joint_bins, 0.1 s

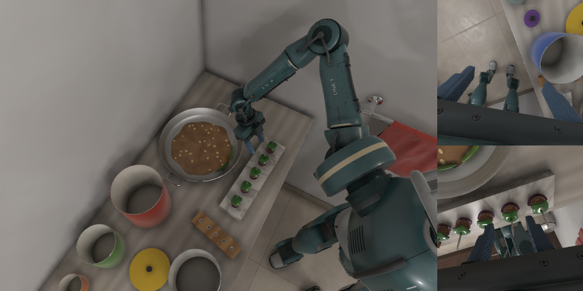R joints 33 122 -79 114 -55 60 -140, 137 -482 124, -19 37 -91, -90 -44 1, 50. L joints 98 9 -82 76 96 -101 69, 480 -11 302, 0 0 -100, 0 -100 0, 110. Torso joints 480. Base. Camera 474 -89 1083, -20 -41 -89, -91 42 1

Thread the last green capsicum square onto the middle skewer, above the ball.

128 128 128 129 128 127 129 115 128 128 128 128 128 128 128 255 128 128 128 128
